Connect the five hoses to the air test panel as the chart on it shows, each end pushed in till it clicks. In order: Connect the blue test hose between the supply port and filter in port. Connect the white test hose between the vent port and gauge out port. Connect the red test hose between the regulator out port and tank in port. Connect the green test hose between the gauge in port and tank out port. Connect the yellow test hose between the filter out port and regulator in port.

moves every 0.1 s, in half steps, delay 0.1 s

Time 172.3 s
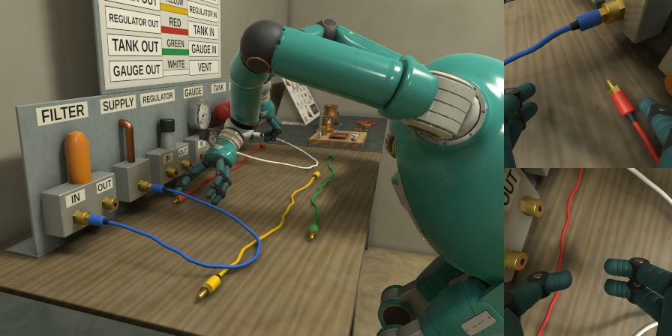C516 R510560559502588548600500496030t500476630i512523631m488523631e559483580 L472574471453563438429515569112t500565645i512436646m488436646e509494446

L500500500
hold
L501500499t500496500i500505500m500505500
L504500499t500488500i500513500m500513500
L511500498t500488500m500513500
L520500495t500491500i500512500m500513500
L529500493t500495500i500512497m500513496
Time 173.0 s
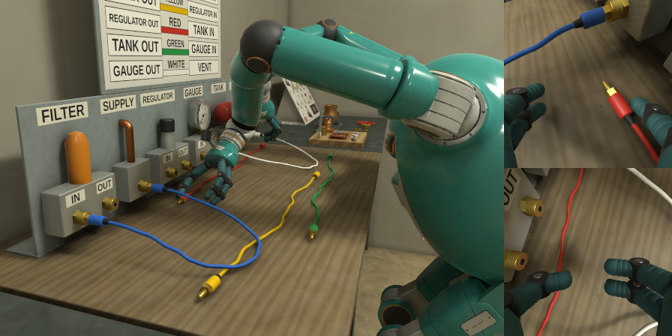C516 R510560559502588548600500496030t500476630i512523631m488523631e559483580 L474574470453563438429514569090t500555645i512447646m488447646e509494445

L536500492t500496500i500513493m500513492
L539500489t500495500i500513489m500514487
L534500490t500492499i500513487m500513488
L526494493t500491495i500511491m500511492
L511474498t500490491i500511494m500510496e509474495
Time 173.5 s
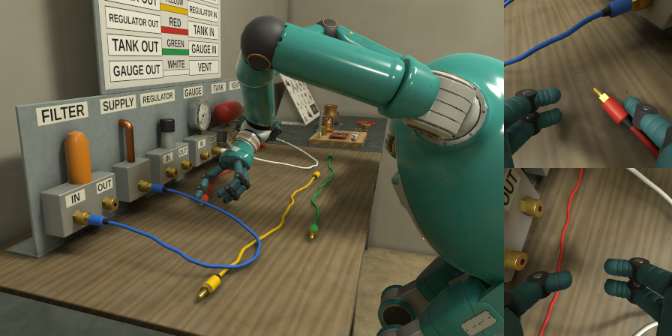C516 R510560559502588548600500496030t500476630i512523631m488523631e559483580 L484573467453563438429514569059t500545644i512469633m488470632e510492443

L500454503503498500500t500490488i500508498e512468492
L495452510507494499500t500488488m500505499
L494464514511486498500t500490492
L491478517516480496500t500492496
L491490519519478497500t500494499
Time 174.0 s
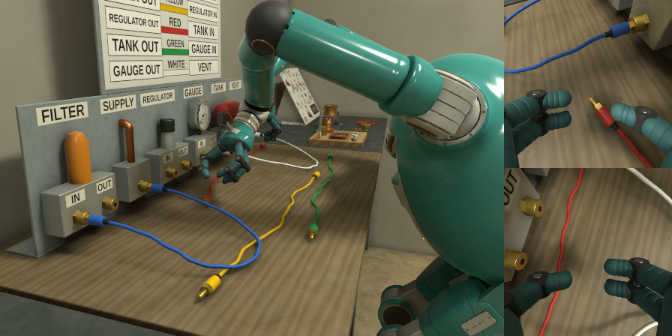C516 R510560559502588548600500496030t500476630i512523631m488523631e560483580 L483564470458568440424511564036t500530630i512477631m488477630e512487440

L493494520519476497500t500505503i500501500
L493496520520476495500t500497500
L492496521521476497500
L493496520521476497500
L495496518519478497500
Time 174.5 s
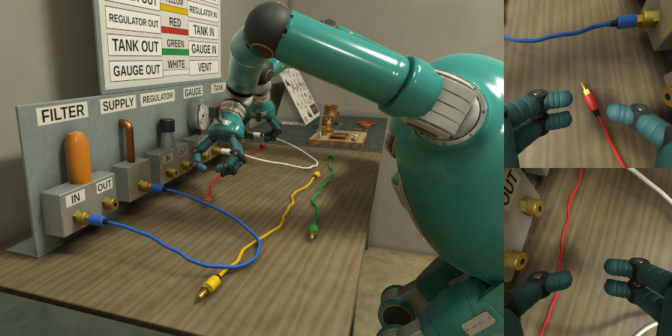C516 R510560559502588548600500496030t500476630i512523631m488523631e559483580 L482562475474580446412503547032t500526630i512478631m488477630e511488439

L495496515516480496500i500499500
L495496513513484496500
L495498510510488499500
L497498506506494500500
hold
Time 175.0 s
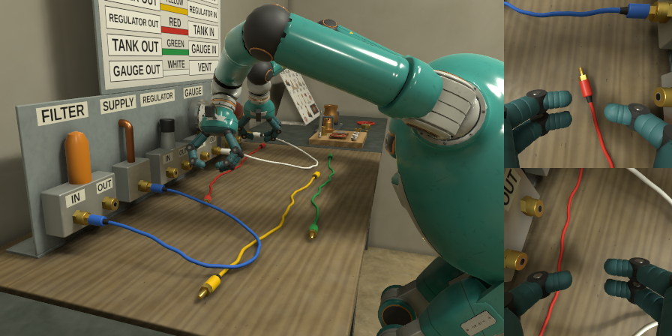C516 R510560559502588548600500496030t500476630i512523631m488523631e559483580 L480561479484587454405500533031t500524629i512477631m488477630e511489438

L500500500
hold
L500502500
L500506497504496499500
L499512493509490498500
R500500500 L496516490511486498500
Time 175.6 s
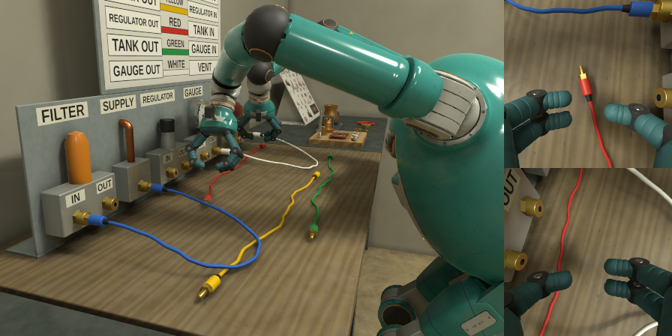C516 R510560559502588548600500496030t500476630i512523631m488523631e559483580 L480562479486588456405500530031t500524629i512477631m488477630e511489437

L496520487514484498500
L498524486517480498500
L496524484519478497500
L496524484519478497500
L495526486519480497500
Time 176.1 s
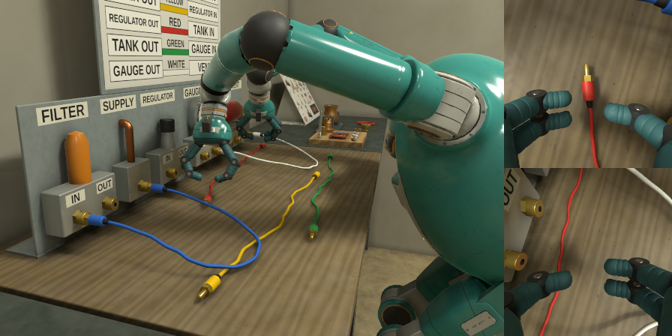C516 R510560559502588548600500496030t500476630i512523631m488523631e560483580 L480568476495594468401499513031t500524629i512477631m488477630e510493429

L498528489516484496500
L498528491511488498500e501508480
L499530493506494500500
L500532497
L501530499
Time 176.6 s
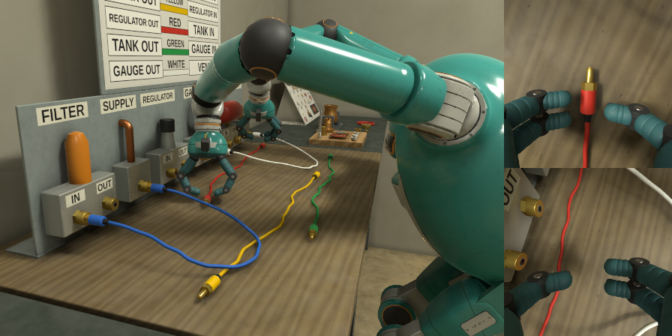C516 R510560559502588548600500496030t500476630i512523631m488523631e560483580 L479577473500597478400500501031t500524629i512477631m488477630e510497422

L500520500
L500510500
hold
L497506500m500499502
Lm500499503
Lt500496500i500504500m500502503
Lt500495500i500505500m500503502
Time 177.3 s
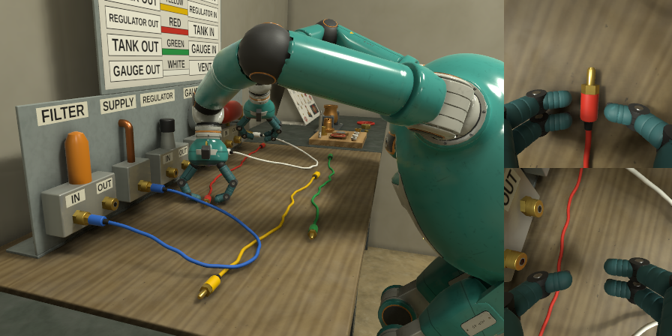C516 R510560559502588548600500496030t500476630i512523631m488523631e560483580 L479579473500598478400500502030t500524629i512477631m488477629e509498422

Li500505500
Lt500497500i500505500m500503502
Lt500498500i500505500m500503502
Lt500498500i500505500m500503502
Lt500497500i500505500m500503502
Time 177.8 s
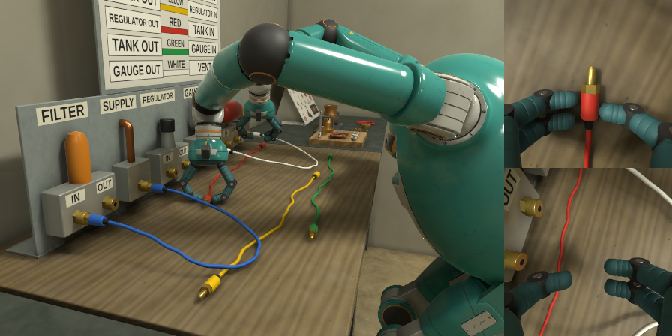C516 R510560559502588548600500496030t500476630i512523631m488523631e560483580 L479579474500598478400500502019t500519629i512484631m488481629e509498422

Lt500497500i500505500m500503502
Lt500499500i500502500m500503502
Lt500502500i500499500m500503502
Lm500503502
Lm500503502
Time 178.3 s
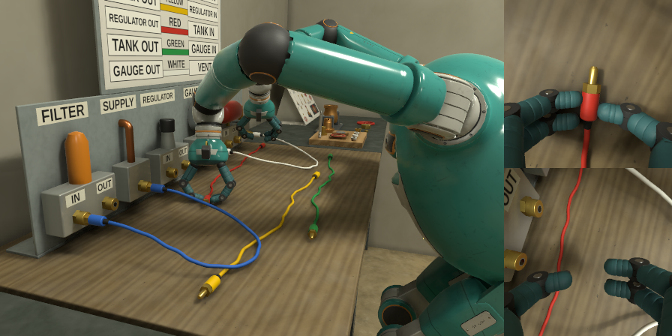C516 R510560559502588548600500496030t500476630i512523631m488523631e560483580 L479579474500598478400500502015t500518630i512487631m488485629e509498422

Lm500503502
Lm500503502
Lm500503502
Lm500503502
Lt500498500i500501500m500498502
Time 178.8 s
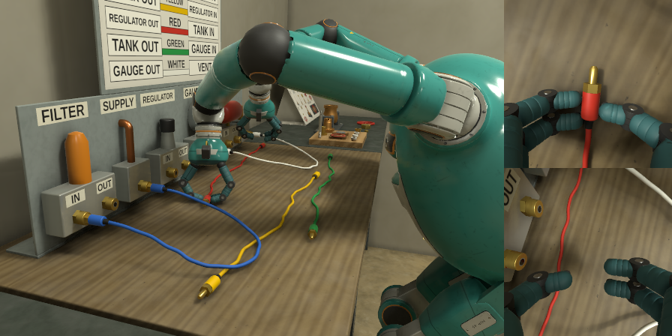C516 R510560559502588548600500496030t500476630i512523631m488523631e560483580 L480579474500598478400500502015t500519630i512486631m488488629e509498422

Lt500490495i500507496m500504498
Lt500482489i500514492m500511494
Lt500478485i500518489m500516491
L499502499t500481488
L499490501t500481487m500516492
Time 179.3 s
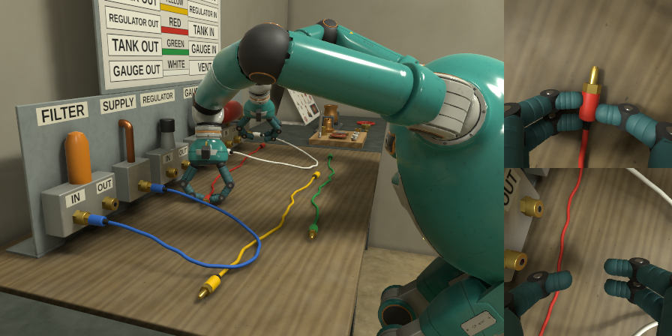C516 R510560559502588548600500496030t500476630i512523631m488523631e560483580 L479580474500598478400500502009t500514628i512488629m488489628e509498422

L499472501t500481487i500518490m500517491
L506450500t500481488i500517491m500516492
L514440495t500484490i500515492m500513493
L531442480496500501500t500485491i500514493m500512494
L547452462492500500500
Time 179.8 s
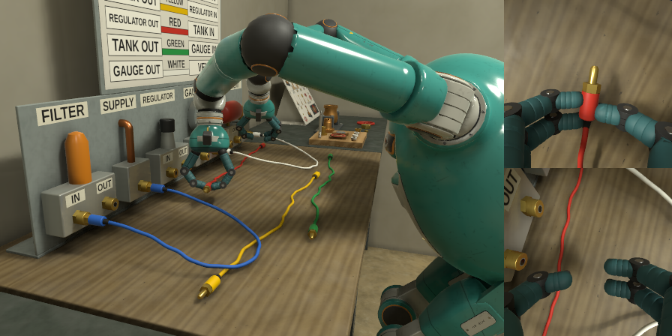C516 R510560559502588548600500496030t500476630i512523631m488523631e560483580 L481570473499597478400500502008t500514628i512488630m488490630e511494420

L554458453490500498500e524468459
Re500494494 L556460451490500498500
L557462453492502500500t500484490i500515492m500514493
L557464450492502500500
L552466444490500498500t500483489i500516491m500515492
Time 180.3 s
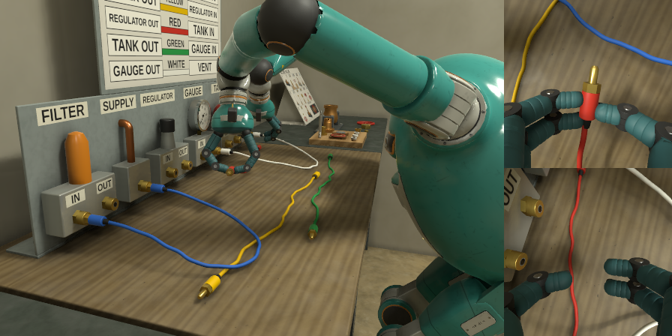C516 R510560559502588548600500496030t500476630i512523631m488523631e560482579 L495558461499595470400499502008t500514628i512488630m488490630e518486409

L545468440489500500500t500480487i500518490m500516490
L530472432489500500500t500479485i500519488m500518489
L517480424489500500500t500481488i500517490m500516491
L505488420489500500500t500484490i500515492m500513493
L498492418489500500500
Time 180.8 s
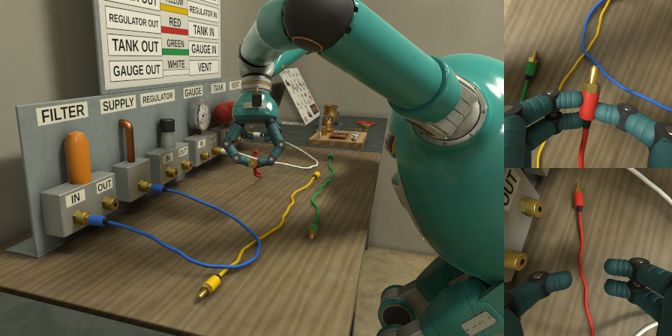C516 R510560559502588548600500496030t500476630i512523631m488523631e560482579 L506550441498592460400499503008t500514629i512488631m488490630e528486391

L495492421489502500500
L495494426490502498500e533514456
L496496439492500500500
L496496455493500501500
L498498474
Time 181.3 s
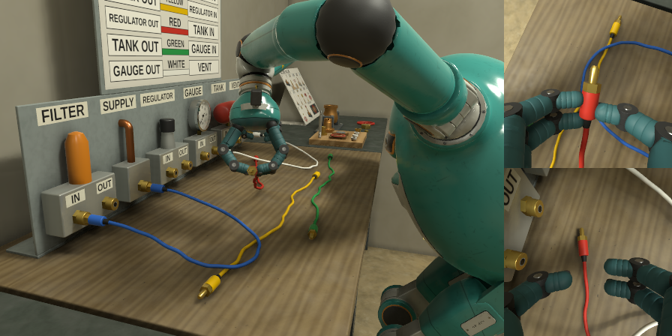C516 R510560559502588548600500496030t500476630i512523631m488523631e560482579 L505548421498588453400500504008t500514629i512488631m488490630e536491380

L499498493
hold
hold
hold
R498510504494498500500
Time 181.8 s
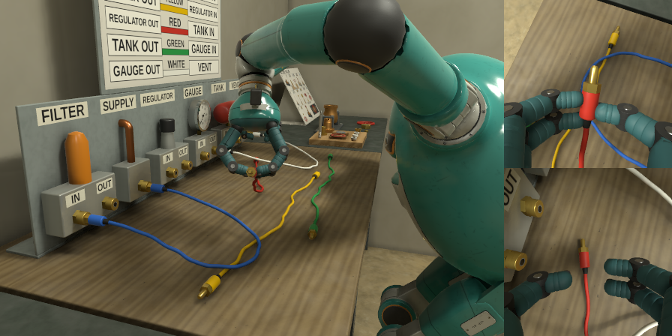C516 R510560559502588548600500496030t500476630i512523631m488523631e560482579 L504548419498587452400500504008t500514629i512488631m488490630e536491379

R498520510489498500500
R497528514484498501500
R495532515480496502500
R496538517476496500500
R496540517476496500500
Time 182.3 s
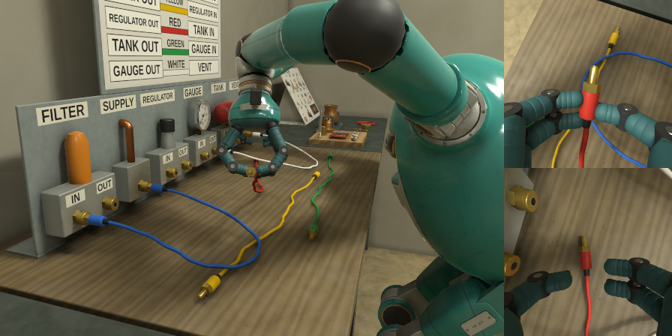C516 R509566562501593536600500499030t500476630i512523631m488523631e562487588 L504548419498587452400500504008t500514629i512488631m488490630e536491379

R497540514482496501500
R498538510487496501500
R498534504492498500500
R499532501
R500526500
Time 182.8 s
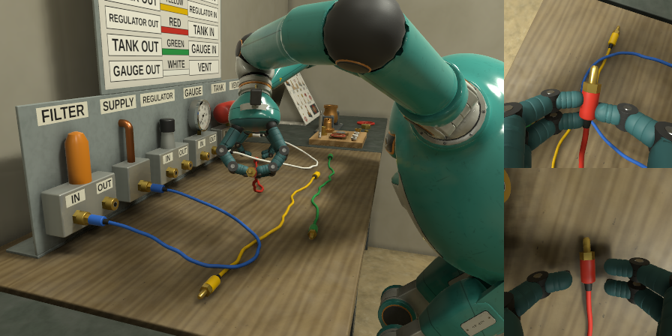C516 R508576564500597523600500502030t500476630i512523631m488523631e564492594 L504548419498587452400500504008t500514629i512488631m488490630e536491379

R500520500
R500510500
hold
R500506500
Rm500500502
Rt500504500i500496500m500497502
Rt500505500i500495500
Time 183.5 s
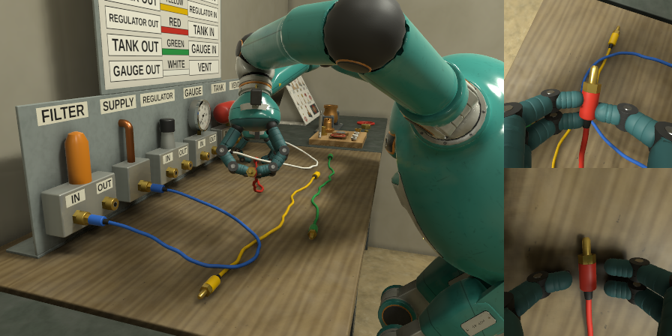C516 R508580564500597522600500502030t500476630i512523631m488523629e563494594 L505548419498587452400500504008t500514629i512488631m488490630e536491379

Ri500495500m500496502
Rt500503500i500495500m500496502
Rt500503500i500495500
Ri500495500m500496501
Rt500503499i500495500m500496501
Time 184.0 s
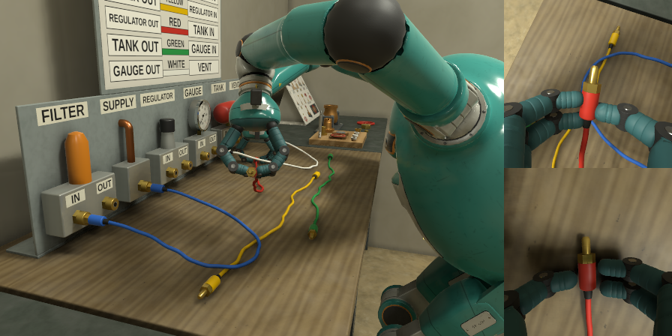C516 R508580564500598522600499502019t500481630i512517631m488518629e563494594 L505548419498587452400500504008t500514629i512488631m488490630e536491379

Rt500503499i500495500
Rt500499500i500501500m500497502
Ri500501500m500497502
Rm500497502
Rt500501499i500499499m500501501
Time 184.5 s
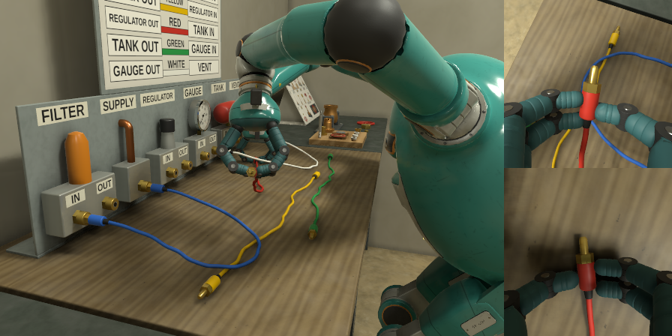C516 R508580564500597522600500502015t500482630i512514631m488514629e563494594 L505548419498587452400500504008t500514629i512488631m488490630e536491379

Rt500510495i500492496m500496498
Rt500518489i500486492m500490494
R500502500t500522485i500482489m500484491
R499488499t500519487 L497498503500506500500
R499470496t500518488i500483490m500485493 L494496505500512500500
